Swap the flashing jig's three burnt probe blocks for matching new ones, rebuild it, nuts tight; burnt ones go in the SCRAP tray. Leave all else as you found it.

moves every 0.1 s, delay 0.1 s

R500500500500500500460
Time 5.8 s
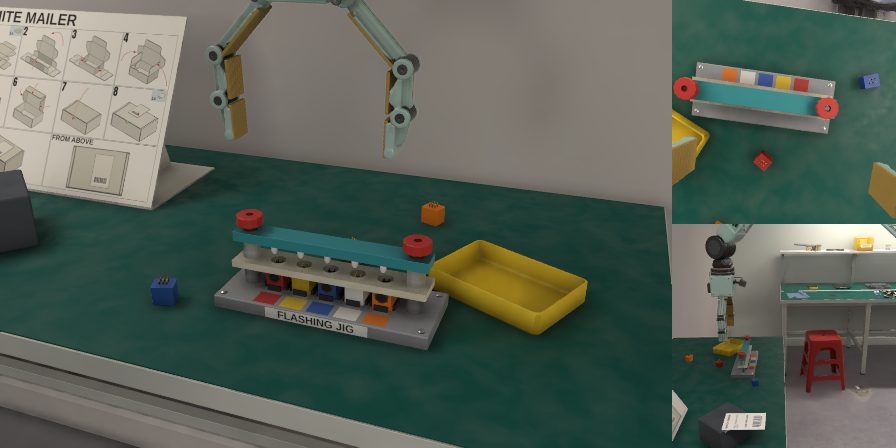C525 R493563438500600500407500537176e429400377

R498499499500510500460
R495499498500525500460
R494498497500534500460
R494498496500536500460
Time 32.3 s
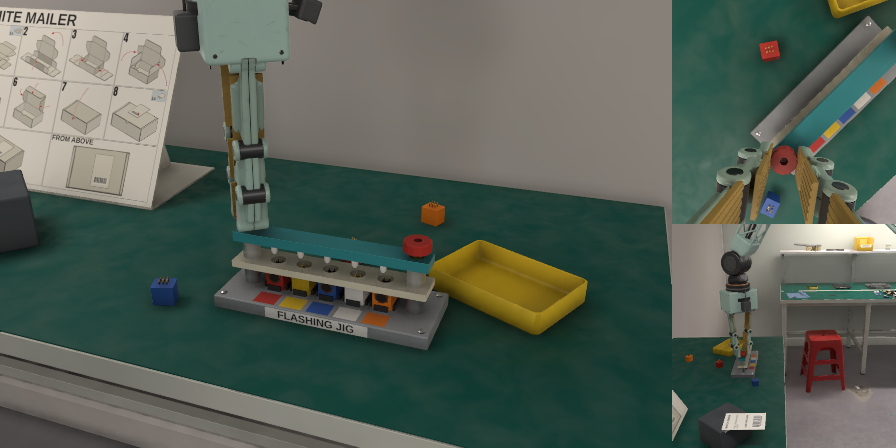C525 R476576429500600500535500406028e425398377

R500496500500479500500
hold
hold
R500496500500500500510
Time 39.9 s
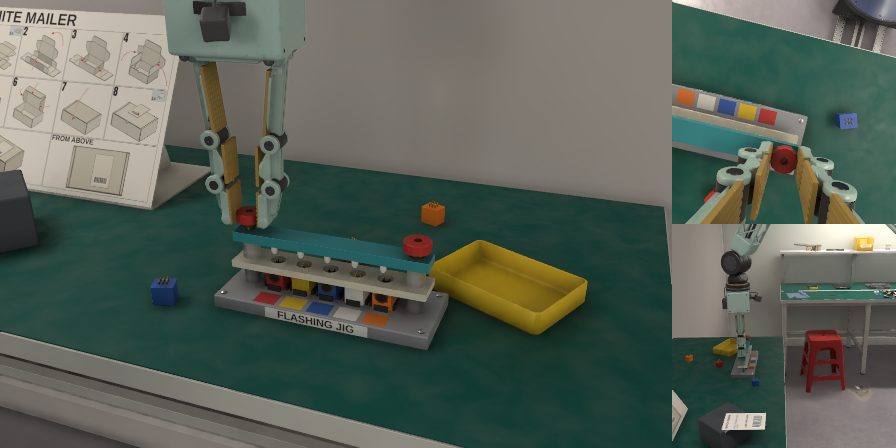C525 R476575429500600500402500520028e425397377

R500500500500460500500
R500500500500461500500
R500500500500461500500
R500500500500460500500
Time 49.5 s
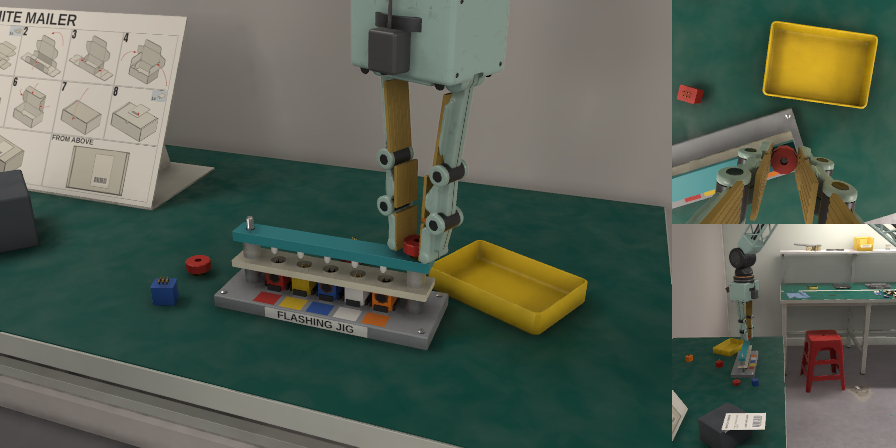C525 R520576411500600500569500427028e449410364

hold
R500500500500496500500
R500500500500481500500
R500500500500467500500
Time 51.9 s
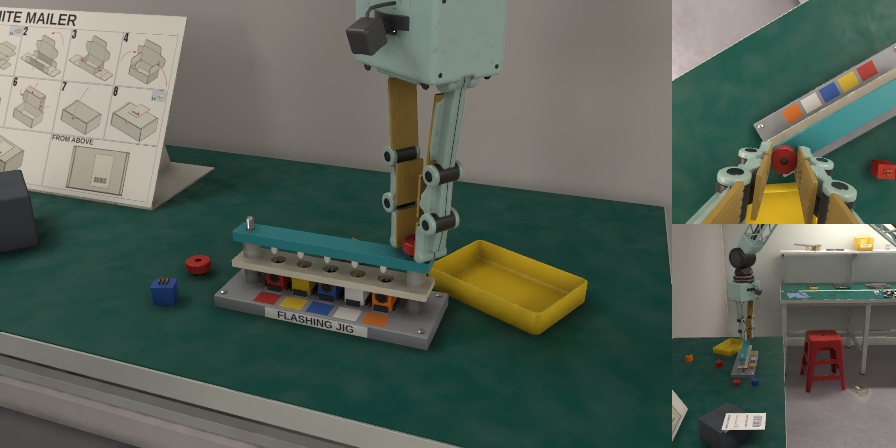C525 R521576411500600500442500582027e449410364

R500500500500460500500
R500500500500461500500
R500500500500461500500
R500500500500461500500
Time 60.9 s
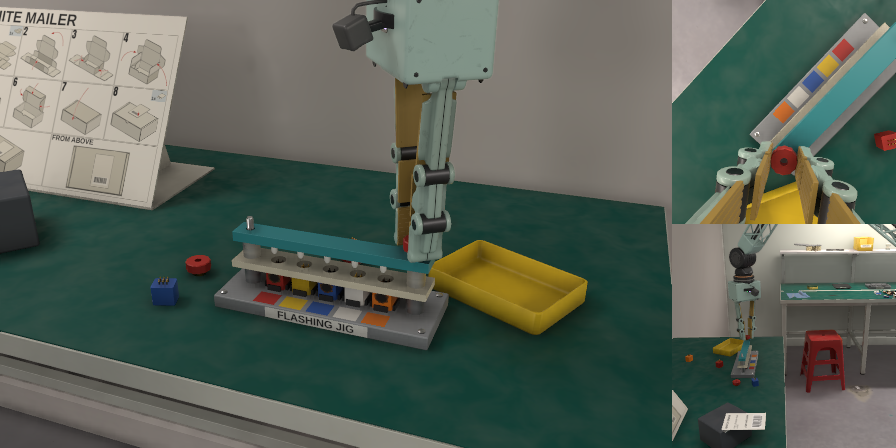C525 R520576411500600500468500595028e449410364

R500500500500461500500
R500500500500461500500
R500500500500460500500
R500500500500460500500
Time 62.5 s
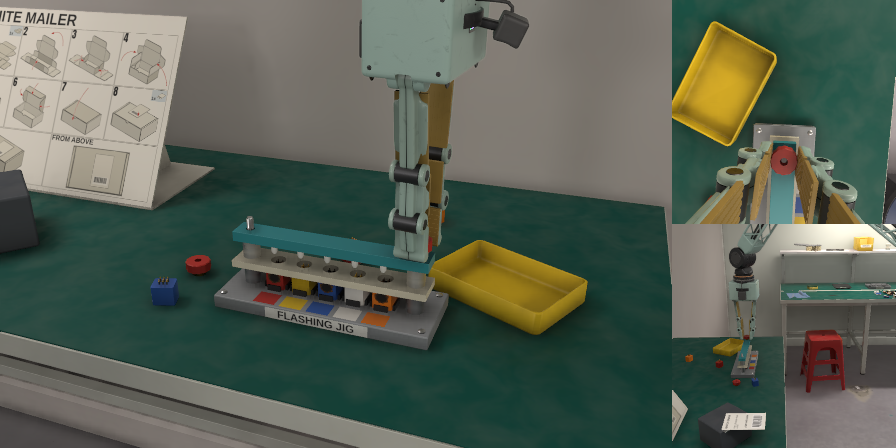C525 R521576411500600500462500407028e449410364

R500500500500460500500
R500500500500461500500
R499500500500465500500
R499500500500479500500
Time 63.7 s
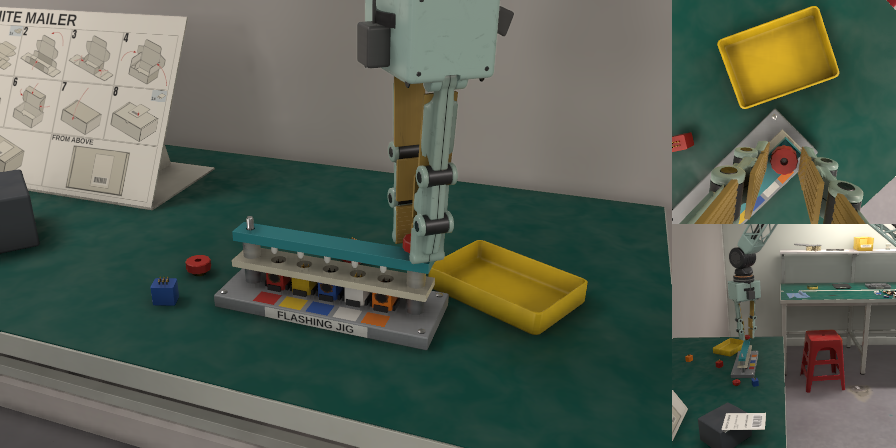C525 R520576411500600500521500402036e449410364

R500500500500540500500
R500500500500539500500
R500500500500539500500
R500500500500540500500
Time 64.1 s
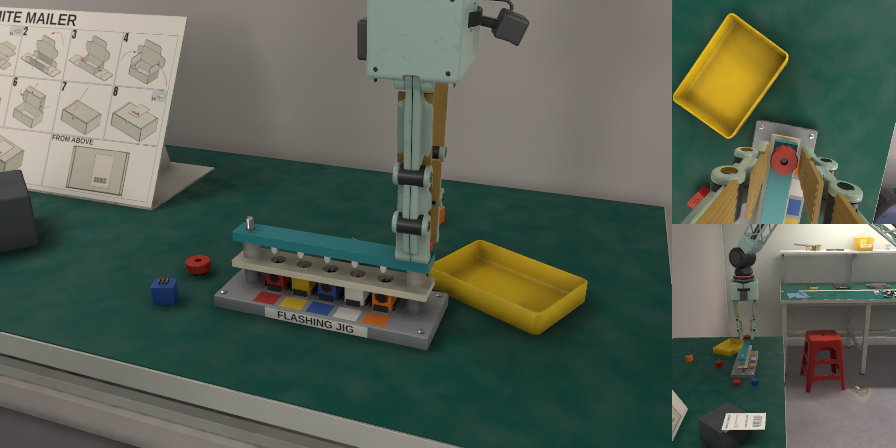C525 R520576411500600500454500411035e449410364

R500500500500540500500
R500500500500539500500
R500500500500539500500
R500500500500540500500
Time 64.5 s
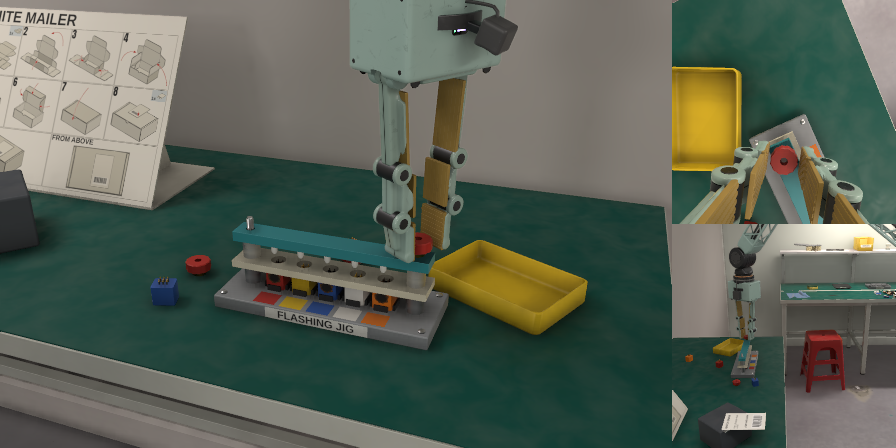C525 R520576411500600500415500447035e449410364

R500500500500540500500
R500500500500539500500
R500500500500539500500
R500500500500540500500
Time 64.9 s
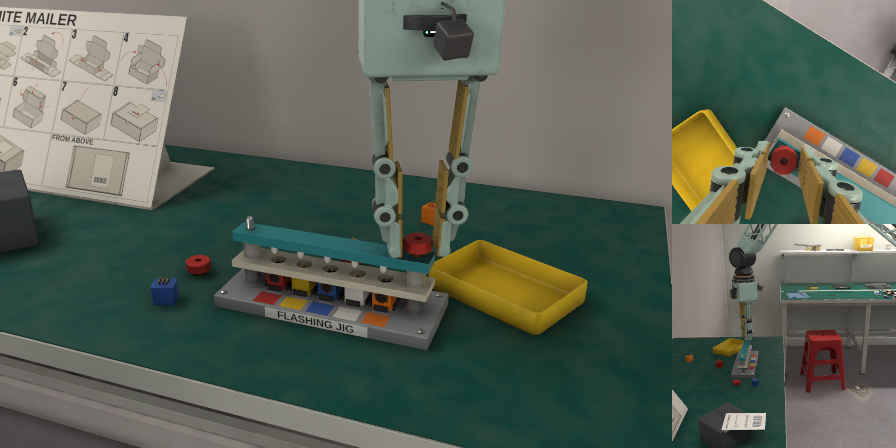C525 R520576411500600500400500505035e449410364

R500500500500540500500
R500500500500539500500
R500500500500539500500
R500500500500540500500
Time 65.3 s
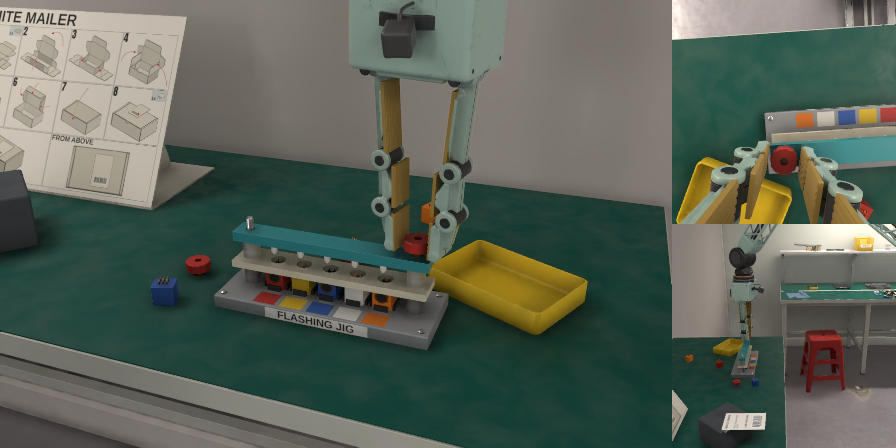C525 R520576411500600500421500561035e449410364

R500500500500540500500
R500500500500539500500
R500500500500539500500
R500500500500539500500
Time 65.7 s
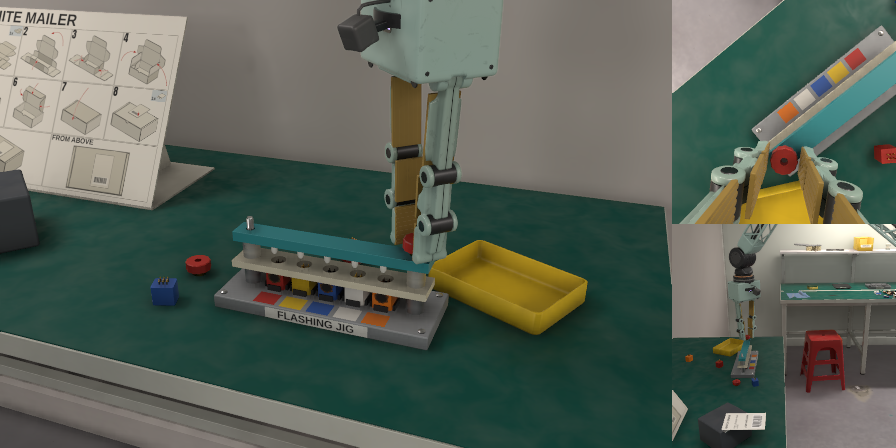C525 R520576411500600500470500595036e449410364

R500500500500539500500
R500500500500540500500
R500500500500540500500
R500500500500539500500
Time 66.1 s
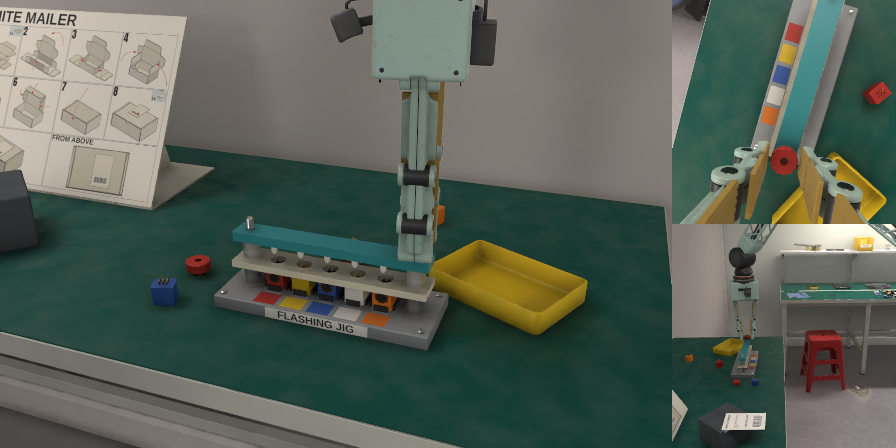C525 R520576411500600500530500595035e449410364

R500500500500539500500
R500500500500539500500
R500500500500540500500
R500500500500540500500
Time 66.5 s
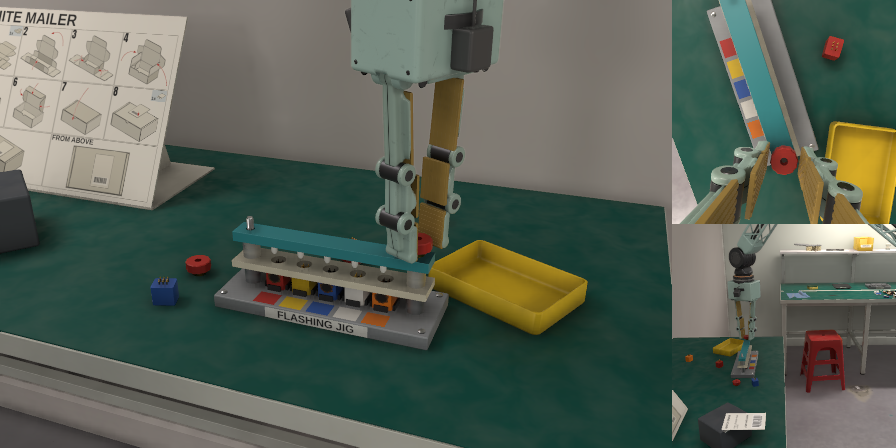C525 R520576411500600500579500562036e449410364

R500500500500539500500
R500500500500539500500
R500500500500539500500
R500500500500540500500
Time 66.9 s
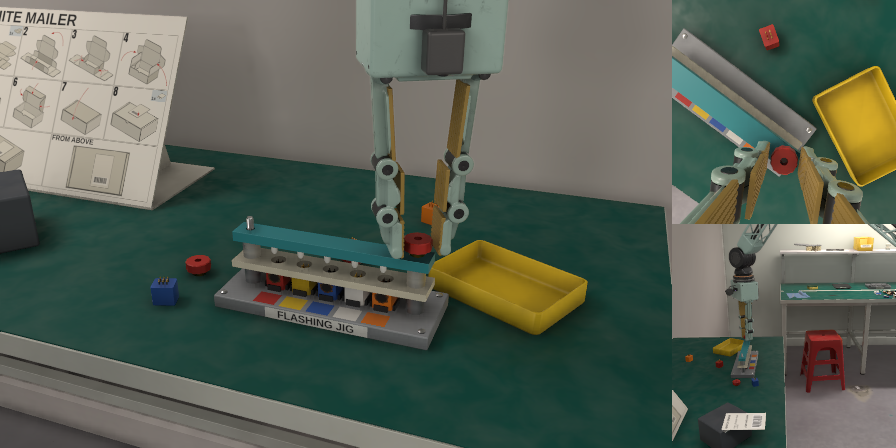C525 R520576411500600500600500506035e449410364

R500500500500540500500
R500500500500539499500
R500500500500539499500
R499500500500536500500
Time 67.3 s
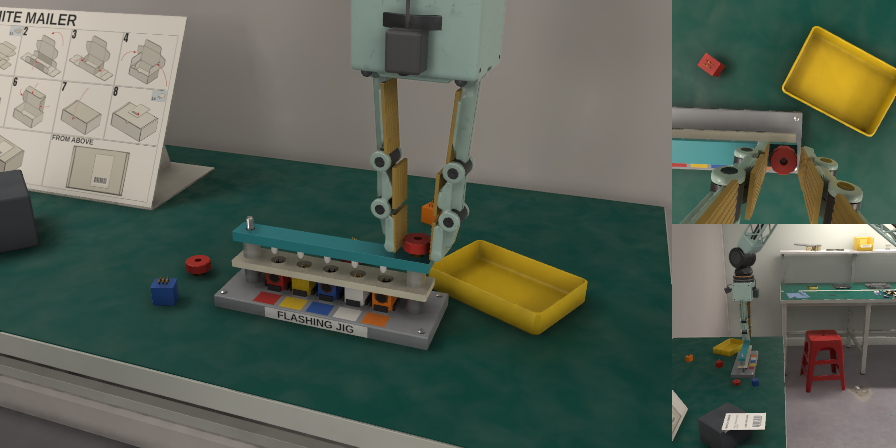C525 R520576411500600500585500448036e449410364

R500500500500521500500
R500500500500506500500
hold
R500500500500500500500
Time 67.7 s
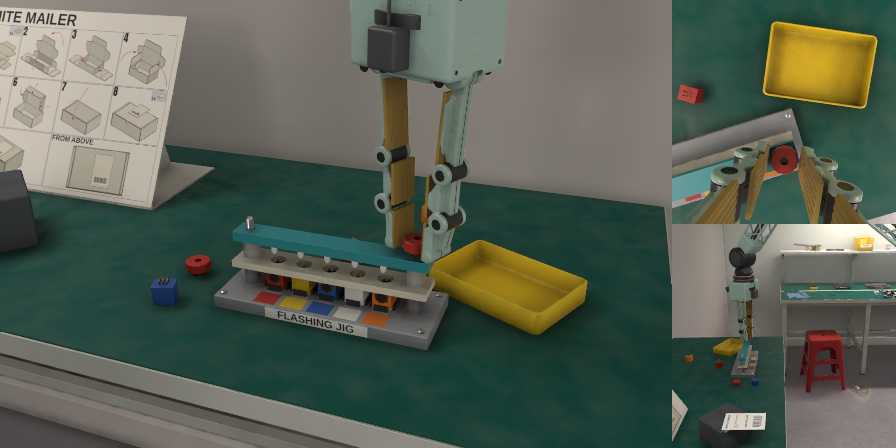C525 R520576411500600500569500427035e449410364

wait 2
R500500500500499500490
R500500500500495500500
R500500500500481500500
R500500500500466500500
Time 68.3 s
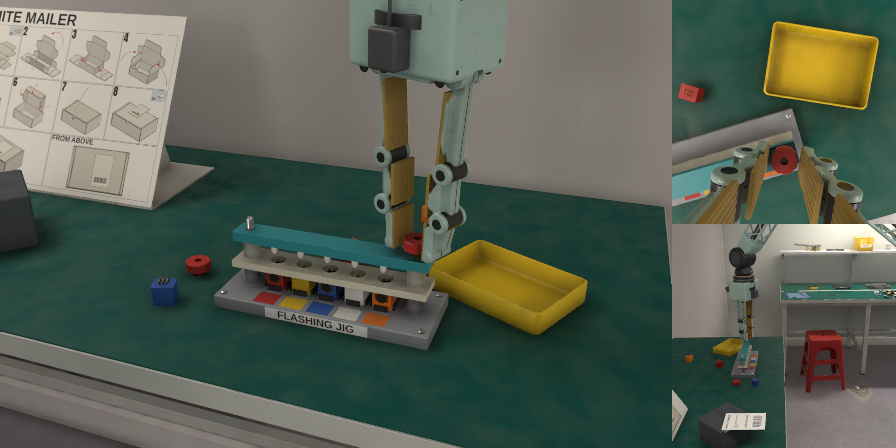C525 R520576411500600500571500429034e449410364

R500500500500460500500
R500500500500460500500
R500500500500460500496
R500500500500461500500
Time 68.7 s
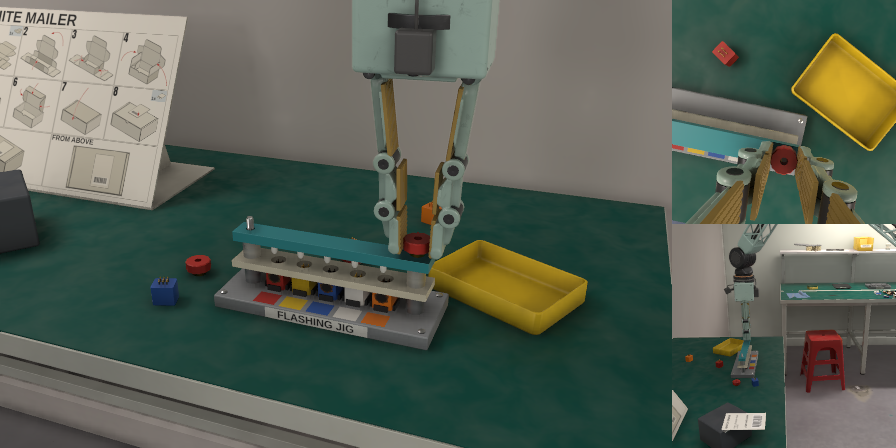C525 R520576411500600500597500478028e449410364

R500500500500461500500
R500500500500460500500
R500500500500460500500
R500500500500461500500
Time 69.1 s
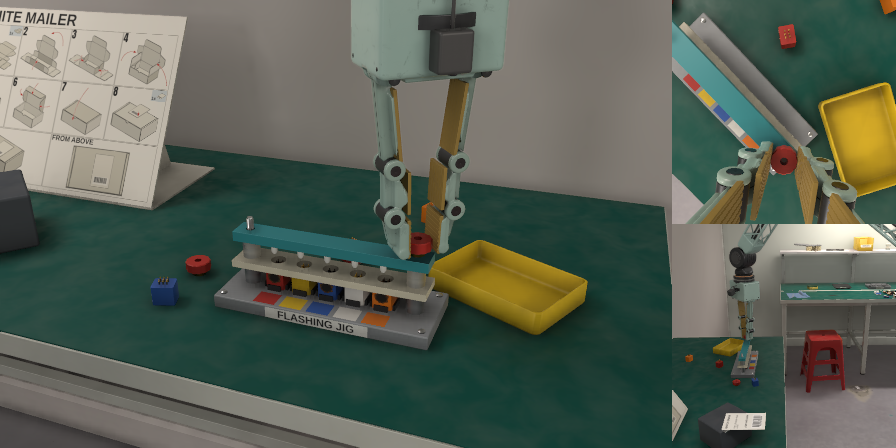C525 R521576411500600500590500544028e449410364

R500500500500461500500
R500500500500460500500
R500500500500460500500
R500500500500461500500
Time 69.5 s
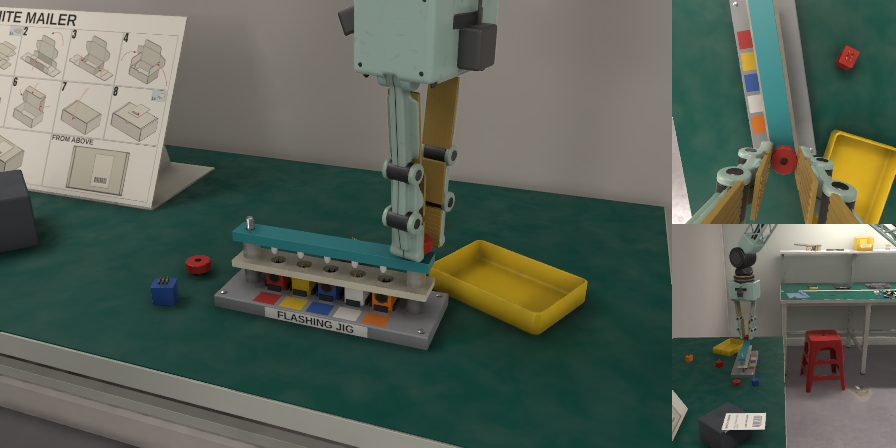C525 R521576411500600500555500583028e449410364

R500500500499461500500
R500500500499460500500
R499500500500460500500
R500500500500460500500
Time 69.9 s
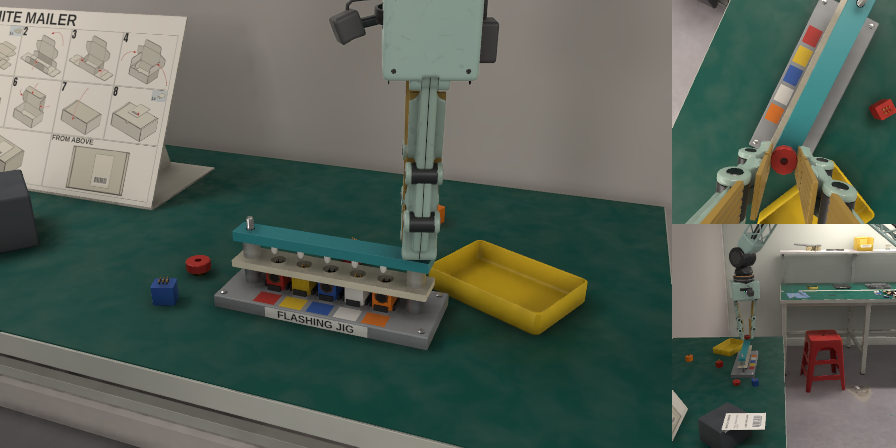C525 R521576411500600500498500600028e449410364

R500500500500460500500
R500500500500461500500
R500500500500461500500
R500500500500461500500
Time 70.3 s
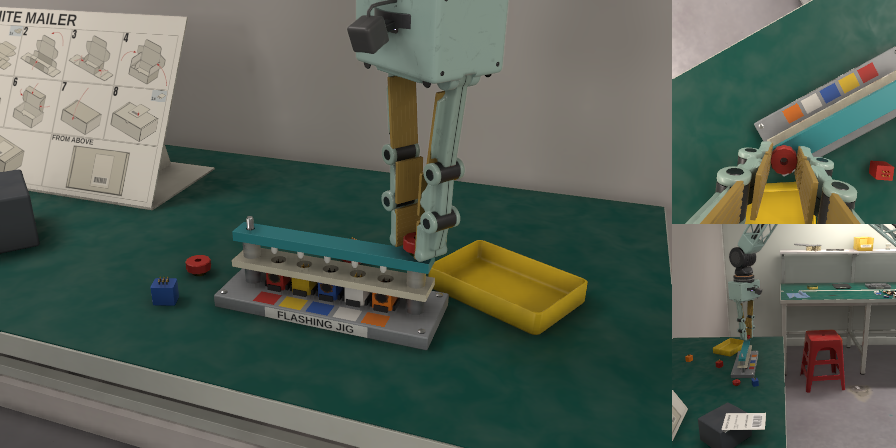C525 R521576411500600500441500581028e449410364

R500500500500460500500
R500500500500460500500
R500500500500460500500
R500500500500461500500
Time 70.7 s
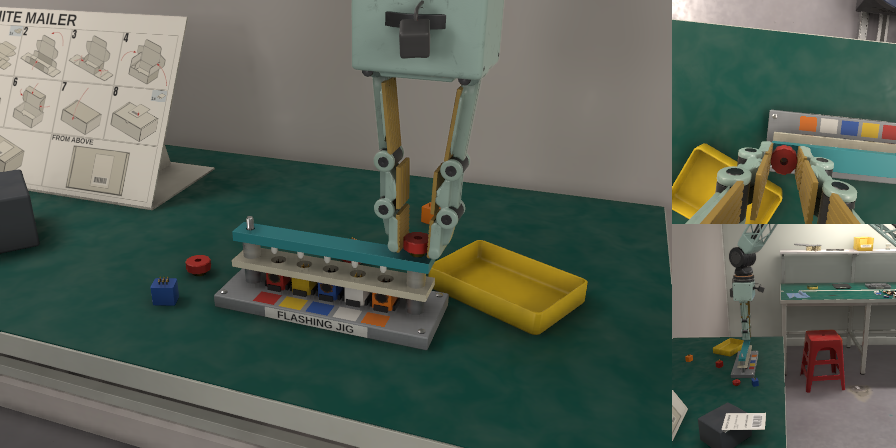C525 R521576411500600500405500533028e449410364

R500500500500461500500
R500500500500460500500
R500500500500460500500
R500500500500461500500
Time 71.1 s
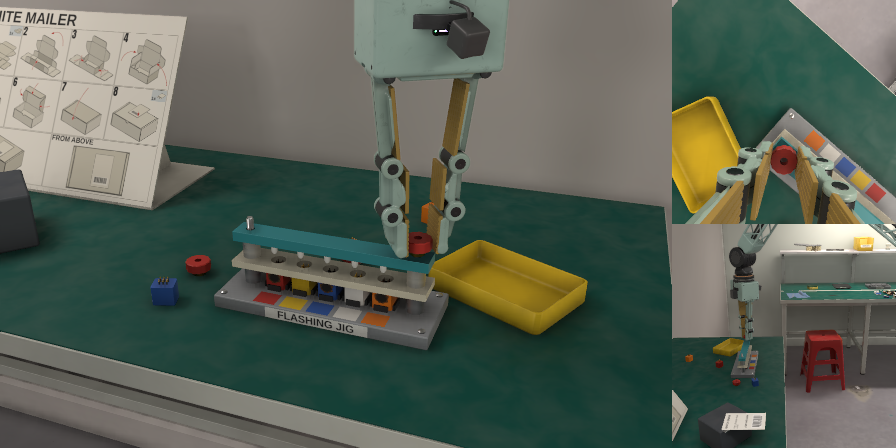C525 R520576411500600500404500473028e449410364

R500500500500461500500
R500500500500460500500
R500500500500460500500
R500500500500461500500
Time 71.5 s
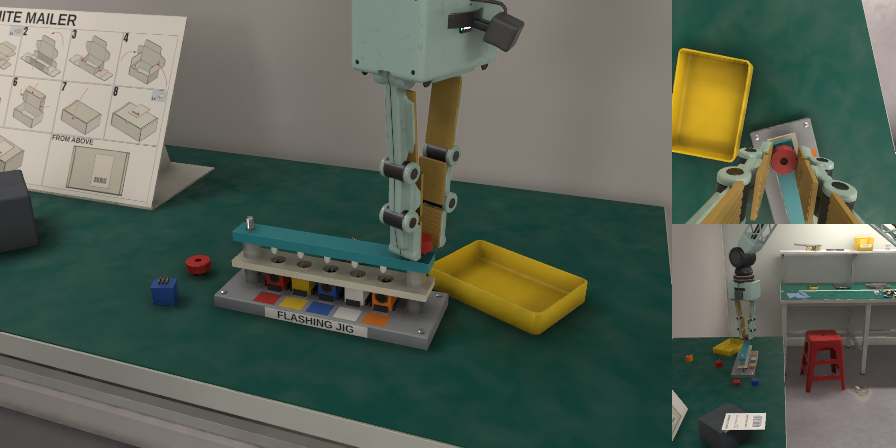C525 R520576411500600500437500423028e449410364

R500500500500461500500
R500500500500461500500
R500500500500460500500
R500500500500460500500
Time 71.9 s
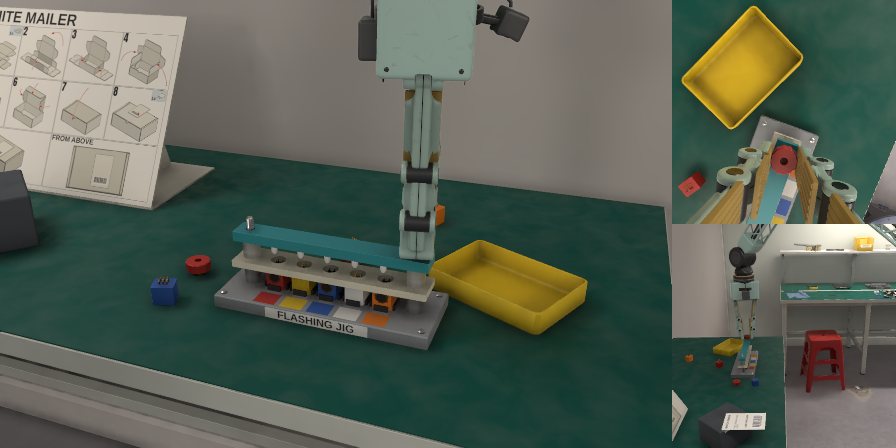C525 R520576411500600500491500400028e449410364

R500500500500464500500
R500500500500479500500
hold
hold
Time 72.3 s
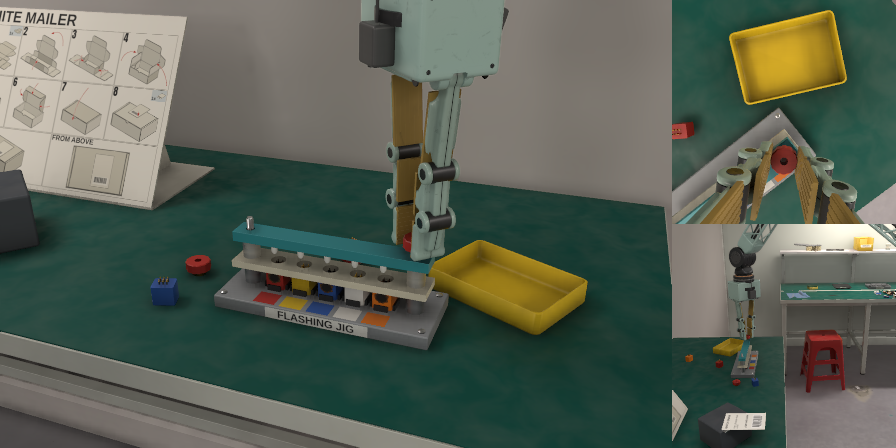C525 R520576411500600500540500408028e449410364

R500500500500500500510
R500500500500501500508
R500500500500505500500
R500500500500519500500
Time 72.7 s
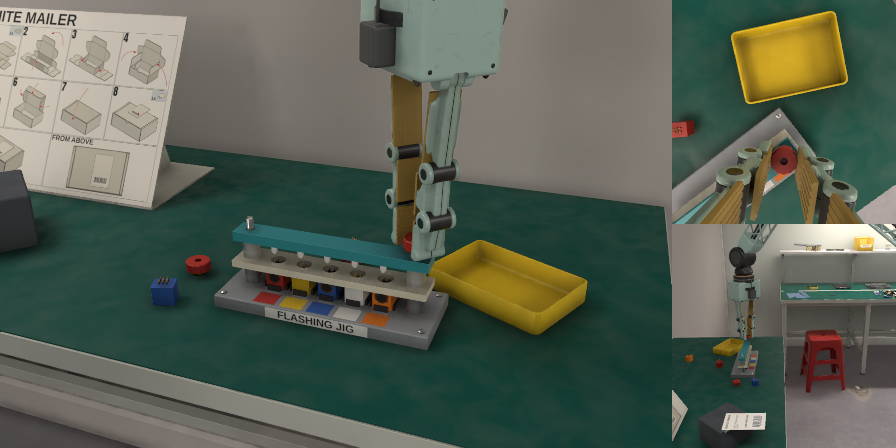C525 R520576411500600500538500408033e449410364

R500500500500534500500
R500500500500540500500
R500500500500540500500
R500500500500539500500
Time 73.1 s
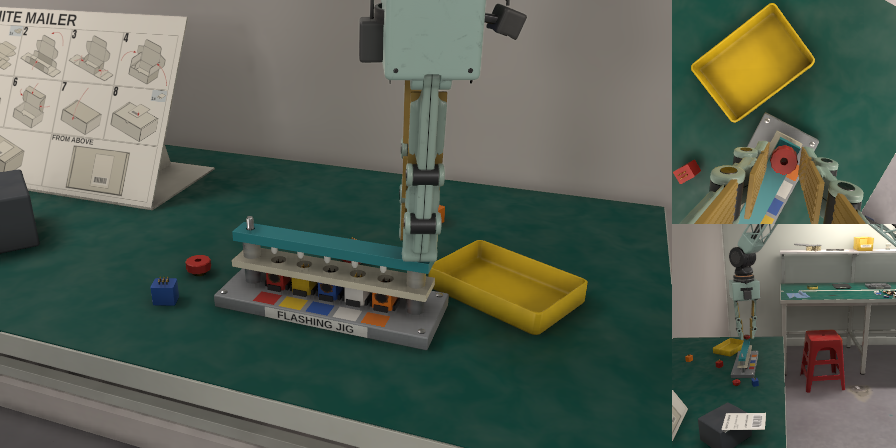C525 R520576411500600500490500401036e449410364

R500500500500539500500
R500500500500540500500
R500500500500540500500
R500500500500539500500
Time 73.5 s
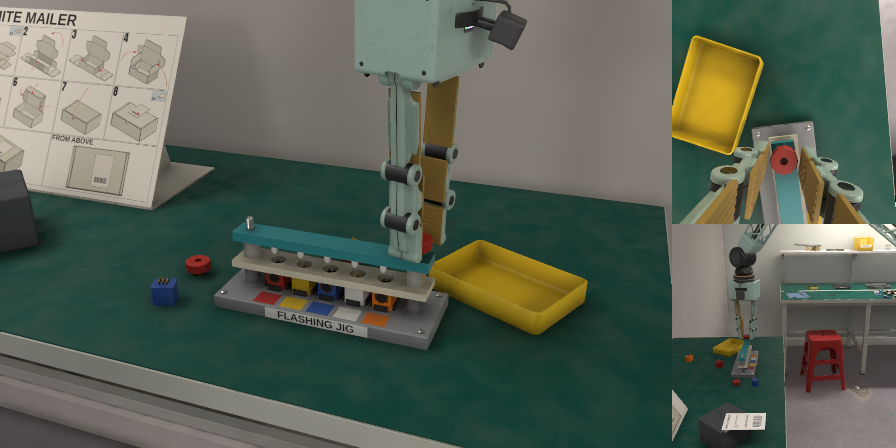C525 R520576411500600500435500424036e449410364

R500500500500539500500
R500500500500540500500
R500500500500540500500
R500500500500539500500
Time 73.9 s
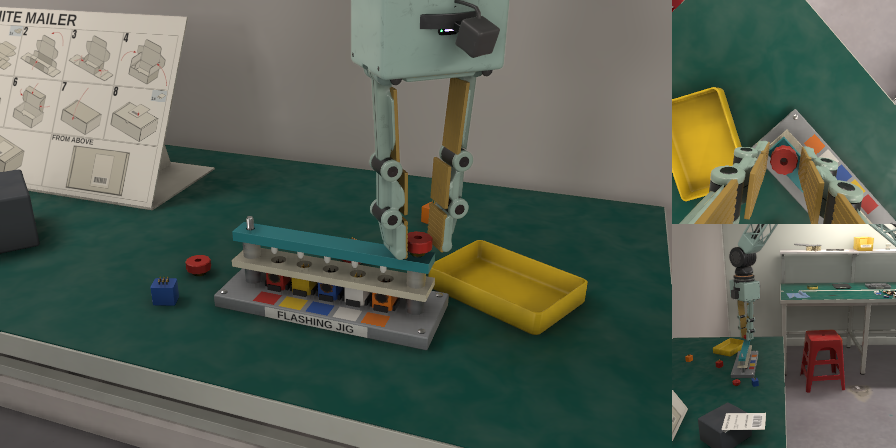C525 R520576411500600500403500475036e449410364

R500500500500539500500
R500500500500539500500
R500500500500540500500
R500500500500540500500
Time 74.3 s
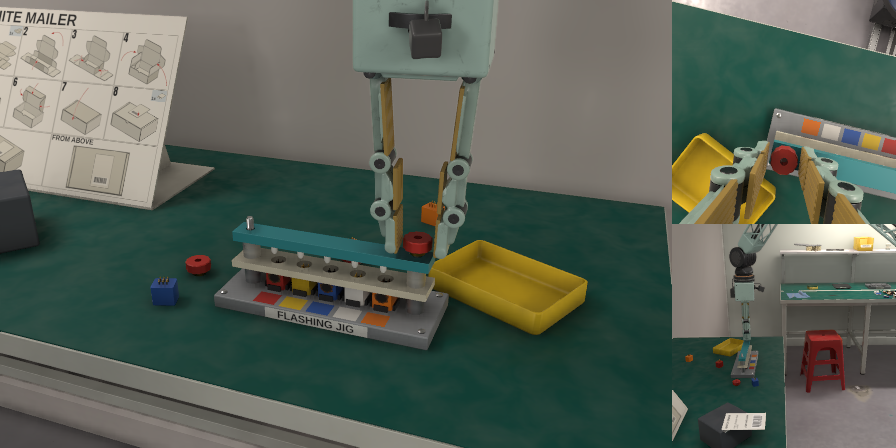C525 R520576411500600500406500534036e449410364

R500500500500539501500
R500500500500539501500
R500500500500540500500
R500500500500539500500
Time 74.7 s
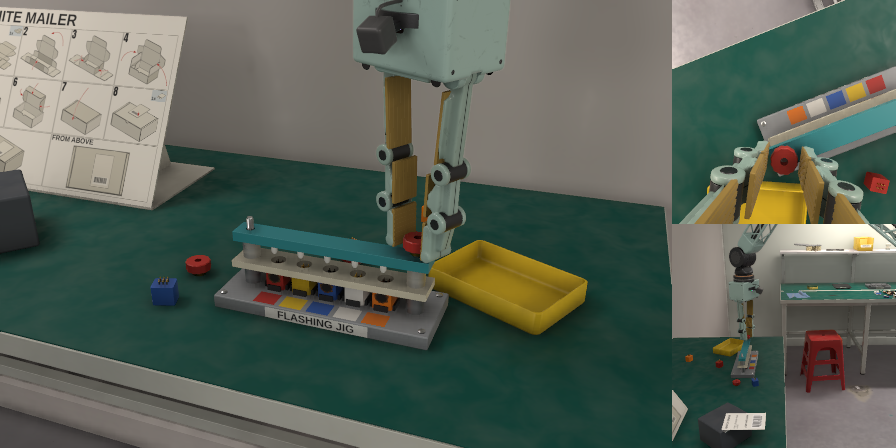C525 R521576411500600500443500582036e449410364

R500500500500539500500
R500500500500540500500
R499500500500540500500
R500500500500539500500
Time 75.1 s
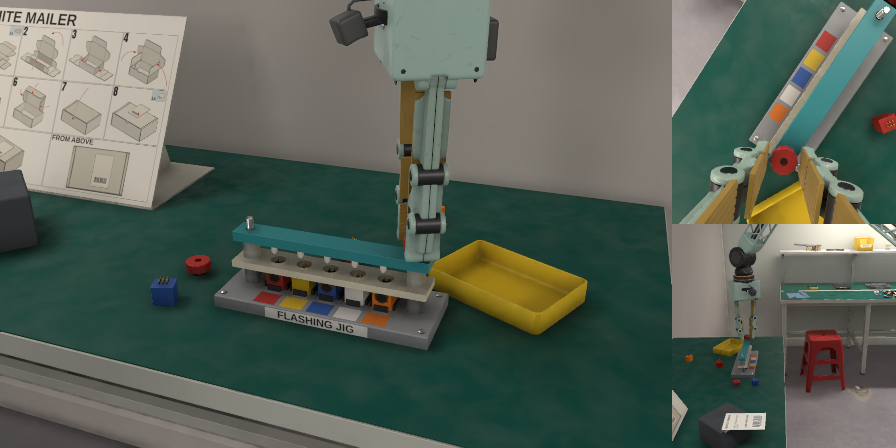C525 R520576411500600500500500600036e449410364

R500500500500539500500
R500500500500539500500
R500500500500539500500
R500500500500540500500
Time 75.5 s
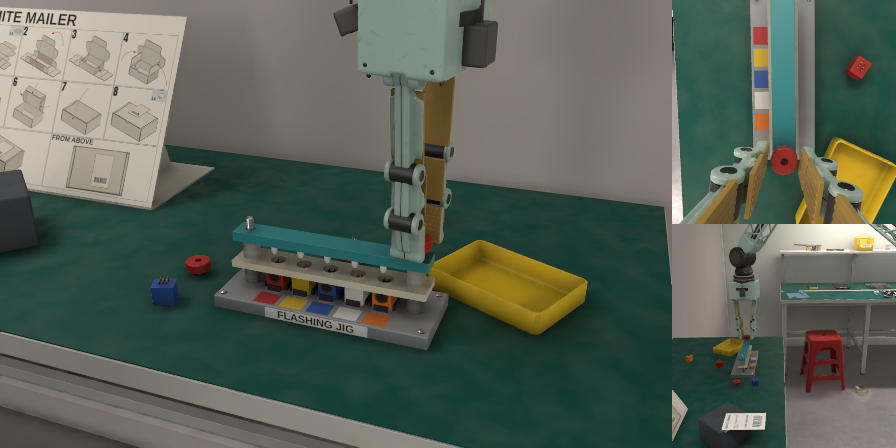C525 R520576411500600500557500582036e449410364

R500500500500540500500
R500500500500539500500
R500500500500539500500
R500500500500540500500
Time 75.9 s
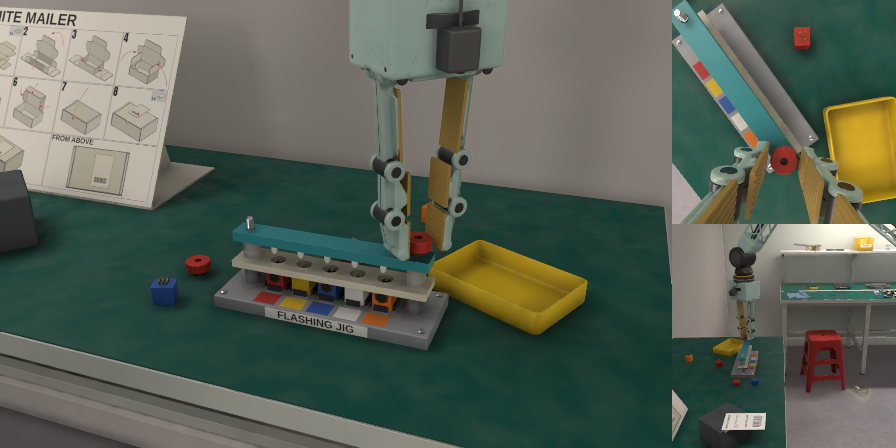C525 R520576411500600500593500536036e449410364

R500500500500540500500
R500500500500539500500
R500500500500539500500
R500500500500540500500
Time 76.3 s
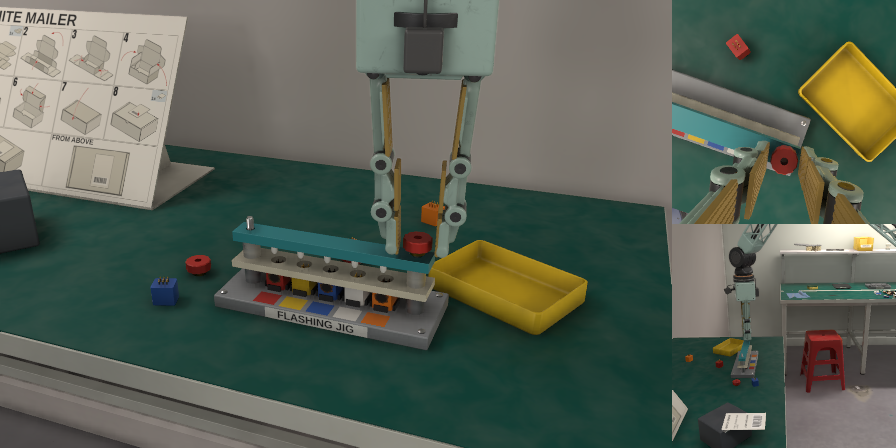C525 R520576411500600500597500476036e449410364

R500500500500540500500
R500500500500535500500
R500500500500521500500
hold
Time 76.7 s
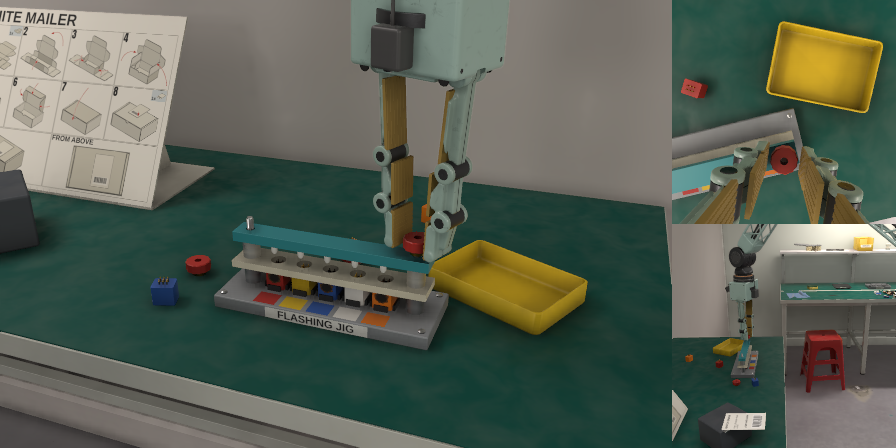C525 R520576411500600500570500429036e449410364

hold
R500500500500499500489
R500500500500498500500
R500500500500495500500
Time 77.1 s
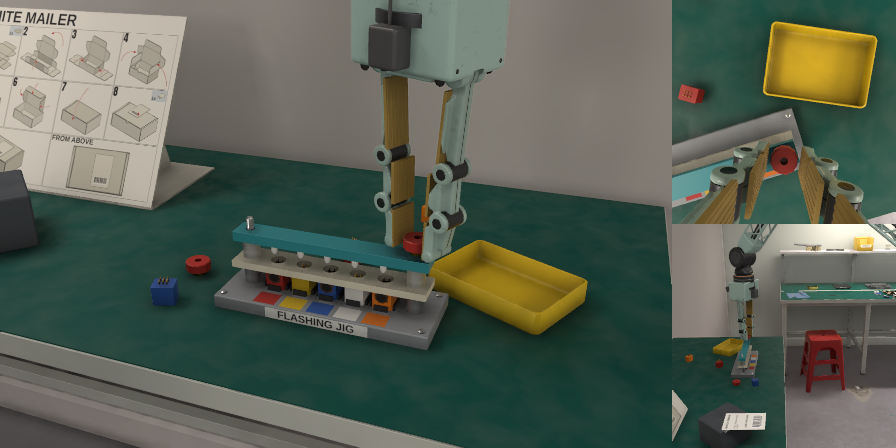C525 R520576411500600500569500428034e449410364

R500500500500481500500
R500500500500467500500
R500500500500461500500
R500500501500460500500
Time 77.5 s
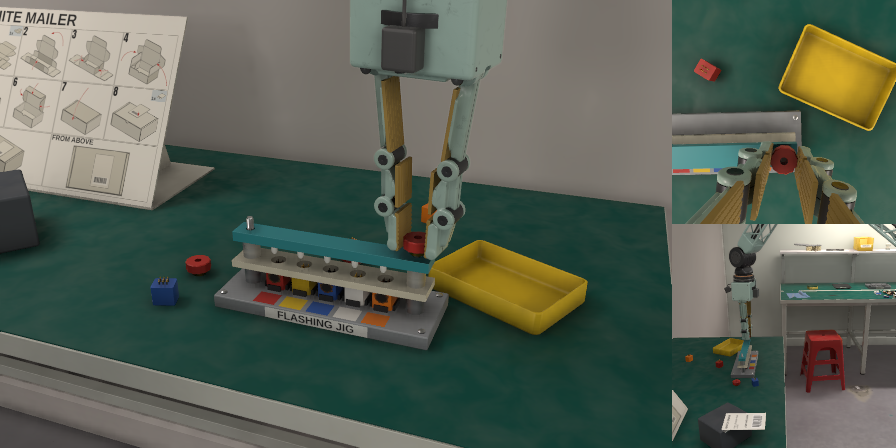C525 R520576411500600500590500456028e449410364

R500500501500460500500
R500500500500460500500
R500500500500460500500
R500500500500460500500
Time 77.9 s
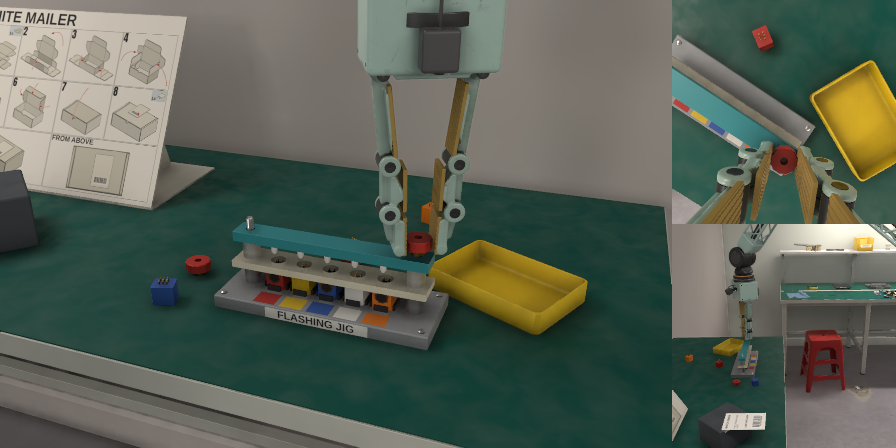C525 R521576411500600500599500515028e449410364

R500500501500461500500
R500500501500461500500
R500500500500460500500
R500500500500460500500
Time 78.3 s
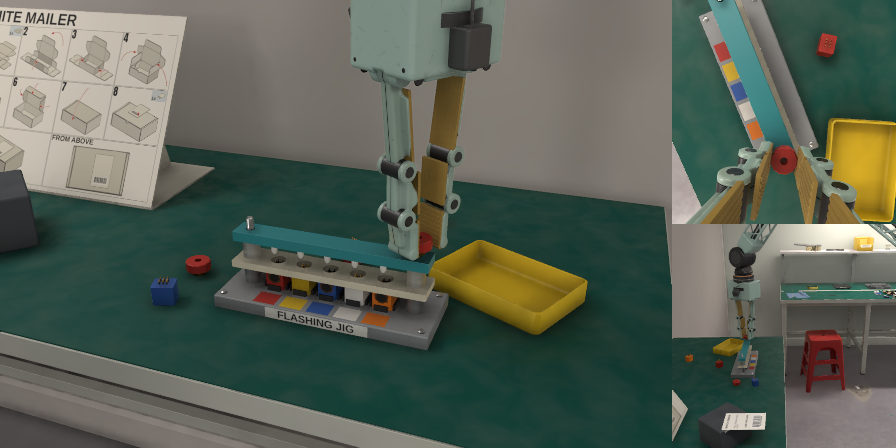C525 R521576411500600500573500569028e449410364

R500500500500461500500
R499500500500460500500
R499500500500460500500
R499500500500461500500
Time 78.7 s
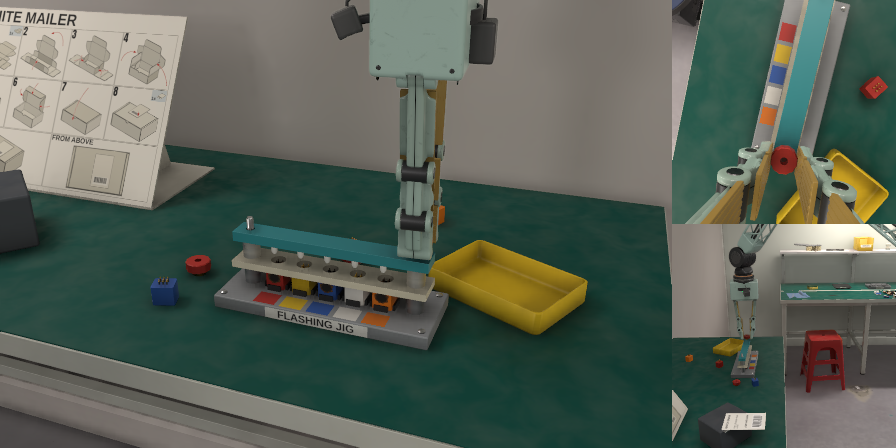C525 R521576411500600500520500598028e449410364

R500500500500461500500
R500500500500460500500
R500500500500460500500
R499500500500460500500
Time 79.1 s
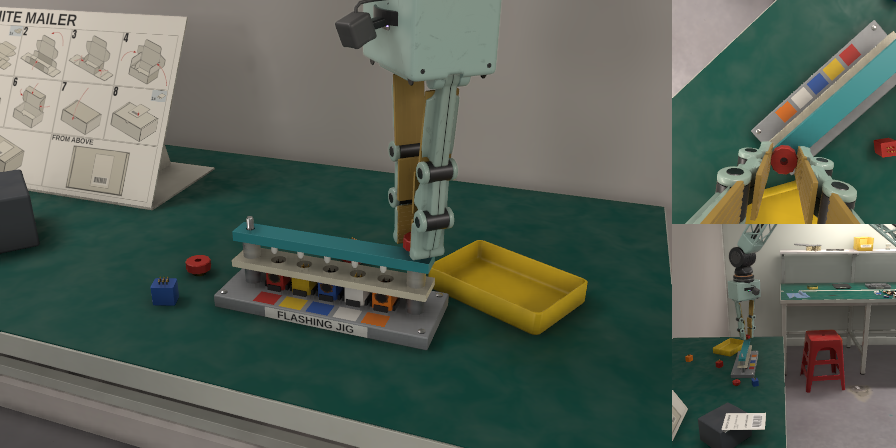C525 R521576411500600500461500592028e449410364

R499500500500461500500
R500500500500461500500
R500500500500460501500
R500500500500460500500
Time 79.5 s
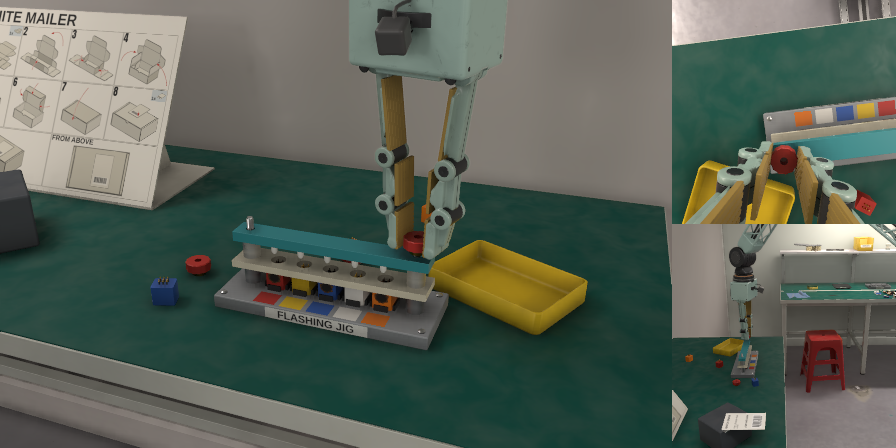C525 R521576411500600500415500553028e449410364

R500500500500461500500
R500500500500461500500
R500500500500461500500
R500500500500460500500
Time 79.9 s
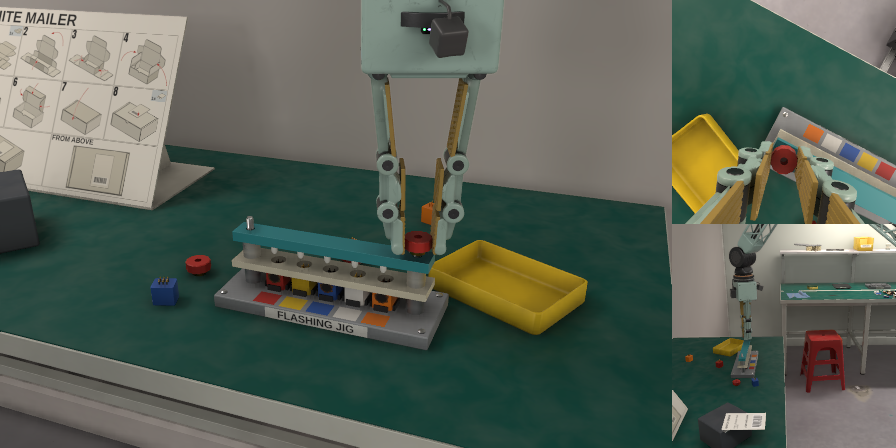C525 R520575411500600500400500495028e449410364

R500500500500460500500
R500500500500460500500
R500500500500461500500
R500500500500461500500
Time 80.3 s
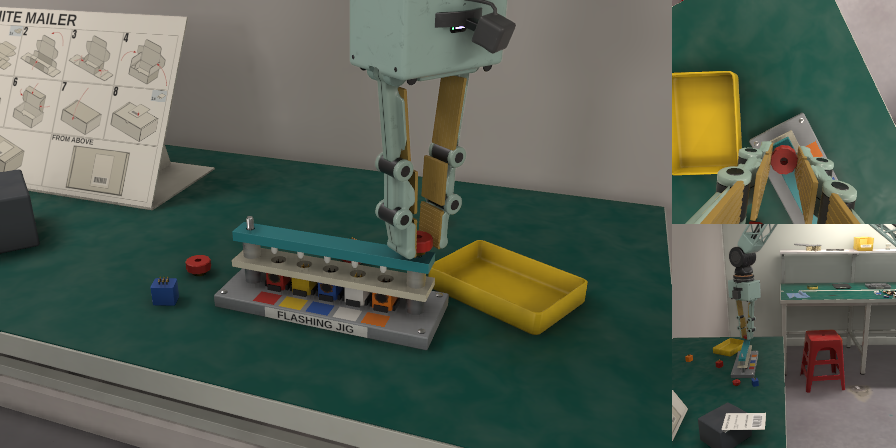C525 R520575411500600500421500439028e449410364

R500499500500460500500
R500499500500460500500
R500498500500461500500
R500498500500461500500
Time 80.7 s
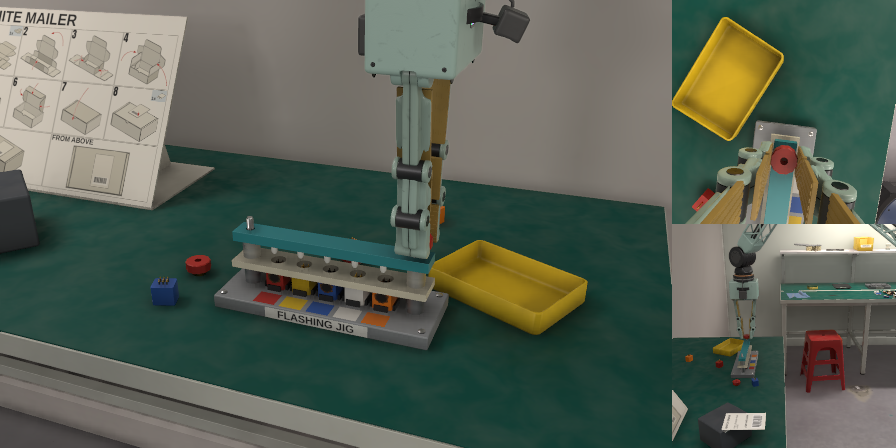C525 R520575411500600500470500405028e449410364

R500498500500461500500
R500499500500461500500
R500499500500464500500
R500499500500479500500
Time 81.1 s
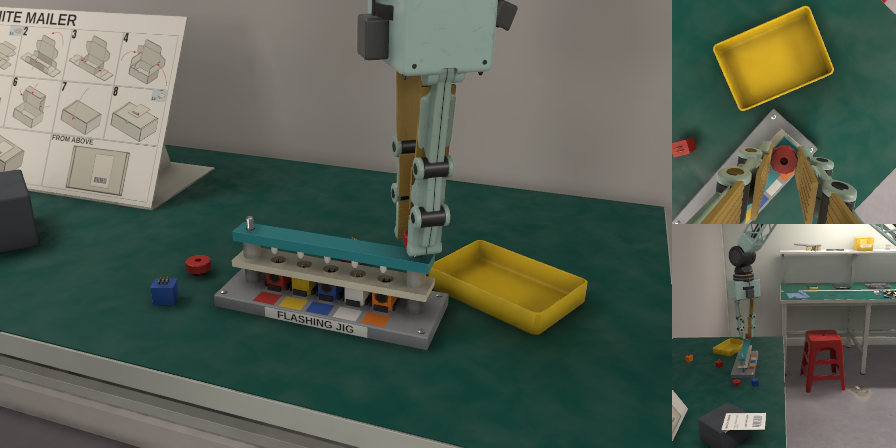C525 R520575411500600500529500404028e449409364

hold
R500500500500500500500
hold
R500499500
R500494500
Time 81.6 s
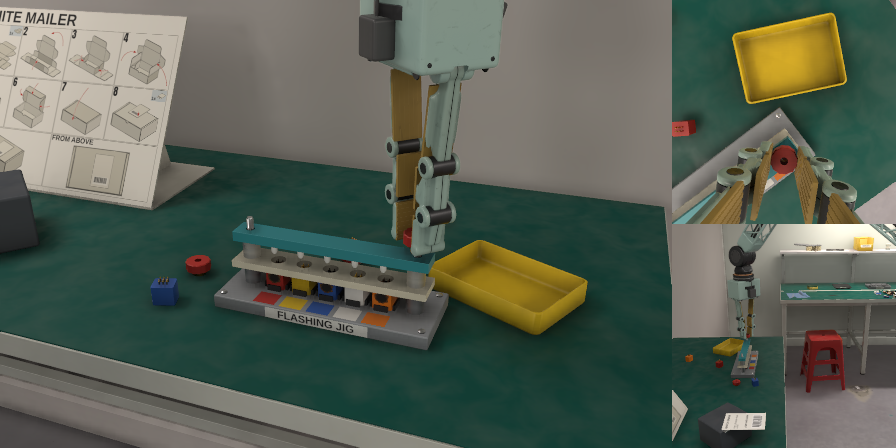C525 R520574411500600500540500408028e448409364

R502487498500501500500
R510480491500505500500
R520482482500509500500
R529502474500513500500
